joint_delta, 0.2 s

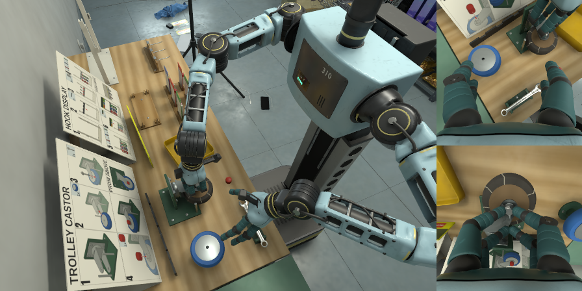R joints 86 0 -101 63 87 -77 -31, 520 47 905, 8 0 -100, -10 100 -1, 8, tips 19 -12 130, 19 12 130, -19 6 128, -19 -6 128. L joints 44 82 -60 135 59 -46 116, 448 206 964, 54 -35 -77, -55 -83 0, 112, tips 19 66 132, 19 -66 131, -19 -66 131, -19 66 131. Torso joints 721. Base. Camera 596 440 1672, -23 -54 -81, -93 38 1

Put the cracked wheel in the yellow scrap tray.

R491503507501513524115492t499509498i500490497m500495497r500505497 L499499499498499502499499t500500500m500500500r500500501 T501 B500500500
